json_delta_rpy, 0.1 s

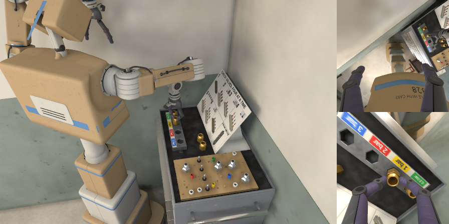R 377 -295 69, 0 0 -100, 34 94 0, 23, tips 0 -20 146, 0 19 146. L 296 60 535, 0 0 -100, 0 -100 0, 126, tips 0 75 146, 0 -74 147. Base. Camera -552 -729 941, 69 36 -63, 42 -91 -6

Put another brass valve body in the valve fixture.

{"right": {"position": {"x": 0.2, "y": -0.4, "z": -3.2}, "grip": 0.06}}
